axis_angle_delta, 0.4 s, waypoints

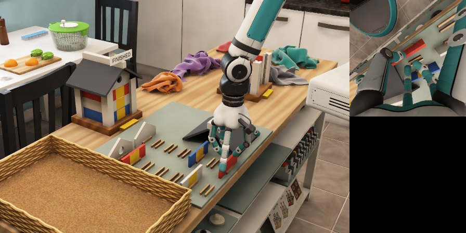R 304 341 77, 0 0 -100, 97 26 0, 24, tips 0 -20 146, 112 -36 129, 12 16 147, -12 16 146, -113 -37 129. Base. Camera -343 1144 696, 66 -60 -45, -67 -74 1

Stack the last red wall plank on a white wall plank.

position: 0.0 -0.1 -1.2; gripper: 2.3; index: -0.1 0.0 0.1; middle: 0.0 0.0 -0.1; ring: 0.0 0.0 0.0; little: 0.1 0.0 0.1
base: 0.0 0.0 0.0
